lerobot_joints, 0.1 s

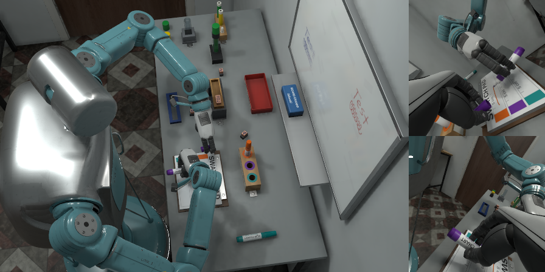R joints 59 25 -69 109 82 -62 -18, 343 42 68, -27 13 -95, -1 99 14, 14, tips 16 29 125, 21 56 126, 4 59 125. L joints 69 57 -81 115 94 -36 -36, 432 110 70, 4 -23 -97, -19 95 -23, 12, tips 15 -32 125, 21 -59 125, 4 -59 125. Torso joints 227. Base. Camera 375 -581 1326, 4 51 -86, 99 -12 -3
{"right_j1.pos": 58.9, "right_j2.pos": 25.0, "right_j3.pos": -69.3, "right_j4.pos": 108.6, "right_j5.pos": 82.1, "right_j6.pos": -62.3, "right_j7.pos": -18.1, "right_grip.pos": 14, "right_thumb_x.pos": 15.9, "right_thumb_y.pos": 28.9, "right_thumb_z.pos": 125.0, "right_index_x.pos": 21.2, "right_index_y.pos": 56.4, "right_index_z.pos": 126.2, "right_middle_x.pos": 4.3, "right_middle_y.pos": 58.9, "right_middle_z.pos": 125.1, "left_j1.pos": 69.2, "left_j2.pos": 56.7, "left_j3.pos": -80.5, "left_j4.pos": 114.9, "left_j5.pos": 94.0, "left_j6.pos": -35.9, "left_j7.pos": -35.6, "left_grip.pos": 13, "left_thumb_x.pos": 14.9, "left_thumb_y.pos": -32.3, "left_thumb_z.pos": 124.7, "left_index_x.pos": 20.7, "left_index_y.pos": -59.5, "left_index_z.pos": 124.9, "left_middle_x.pos": 3.5, "left_middle_y.pos": -59.4, "left_middle_z.pos": 124.8, "t1.pos": 226.9, "forward.pos": 0.0, "left.pos": 0.0, "turn_left.pos": 0.0}

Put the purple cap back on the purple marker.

{"right_j1.pos": 61.1, "right_j2.pos": 24.4, "right_j3.pos": -72.2, "right_j4.pos": 112.8, "right_j5.pos": 73.3, "right_j6.pos": -63.2, "right_j7.pos": -15.8, "right_grip.pos": 0, "right_thumb_x.pos": 16.0, "right_thumb_y.pos": 47.7, "right_thumb_z.pos": 119.6, "right_index_x.pos": 19.8, "right_index_y.pos": 43.4, "right_index_z.pos": 121.2, "right_middle_x.pos": 4.7, "right_middle_y.pos": 53.6, "right_middle_z.pos": 122.8, "left_j1.pos": 75.3, "left_j2.pos": 49.4, "left_j3.pos": -85.5, "left_j4.pos": 114.7, "left_j5.pos": 81.8, "left_j6.pos": -40.4, "left_j7.pos": -18.9, "left_grip.pos": 0, "left_thumb_x.pos": 14.2, "left_thumb_y.pos": -48.6, "left_thumb_z.pos": 119.6, "left_index_x.pos": 20.3, "left_index_y.pos": -50.3, "left_index_z.pos": 121.8, "left_middle_x.pos": 4.0, "left_middle_y.pos": -52.2, "left_middle_z.pos": 121.9, "t1.pos": 226.4, "forward.pos": 0.0, "left.pos": 0.0, "turn_left.pos": 0.0}
